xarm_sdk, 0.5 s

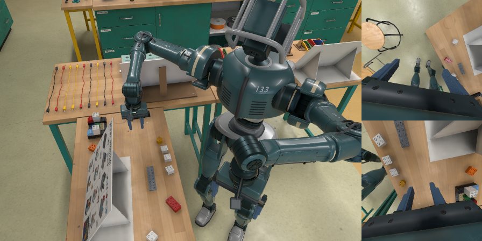R 301 -403 160, 0 -1 -100, 70 -71 1, 41. L 529 160 371, 0 0 -100, 0 -100 0, 110. Base. Camera 935 243 1044, -61 -39 -69, -55 84 1
right.set_servo_cartesian([301.2, -403.0, 160.2, 179.7, 0.6, 44.6])
right.set_gripper_position(314)
left.set_servo_cartesian([529.4, 159.7, 371.2, -180.0, 0.0, 0.0])
left.set_gripper_position(850)
base.move(0.0, 0.0, 0.0)

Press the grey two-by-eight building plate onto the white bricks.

right.set_servo_cartesian([342.7, -298.1, 95.0, 180.0, 0.4, 43.6])
left.set_servo_cartesian([529.7, 159.6, 371.1, -180.0, 0.0, 0.0])
base.move(0.0, 0.1, 0.0)
